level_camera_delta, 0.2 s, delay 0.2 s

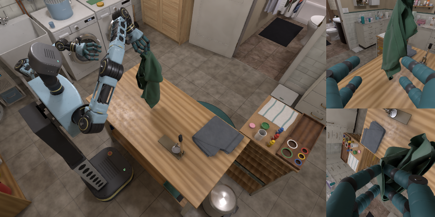R -94 721 901, 55 81 -23, -77 59 23, 0, tips 18 -5 132, 19 11 132, -19 9 132, -19 -7 131. L -424 836 1023, 96 27 -3, -3 0 -100, 63, tips 18 39 131, 19 -39 131, -19 -39 131, -19 39 131. Base. Camera 1334, 0 82 57, 100 -1 0

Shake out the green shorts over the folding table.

R498500501500504501501t500526483i500460472m500463472r500535474 L500500500500500500499t500500500i500500500m500499500r500500501 B500500500
